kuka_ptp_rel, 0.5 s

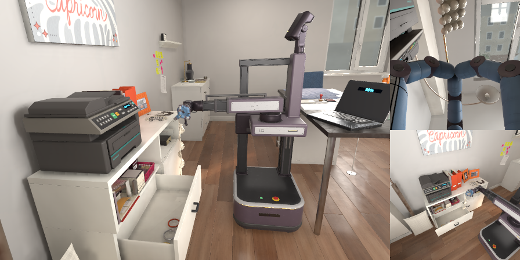R joints 85 62 62 88 -85 -145, 341 -565 575, 100 -1 -3, 2 82 57, 3, tips 0 -9 133, 8 4 133, -9 5 133. Torso joints 410. Camera 1621 -246 920, -93 -17 -31, -16 99 -4

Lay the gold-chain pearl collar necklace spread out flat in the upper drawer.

PTP_REL {A1 0.00, A2 0.1, A3 0.0, A4 -0.11, A5 0.00, A6 0.01}
GRIP(0.0)
SET_torso({t1 -50.0})
